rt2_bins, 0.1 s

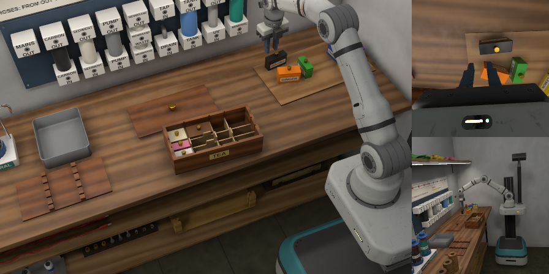R 100 -660 133, 0 1 -100, -99 -13 0, 25. Base. Camera 822 657 1463, -20 -59 -78, -93 36 -3

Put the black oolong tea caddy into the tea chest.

0 122 124 123 128 128 128 198 128 128 128
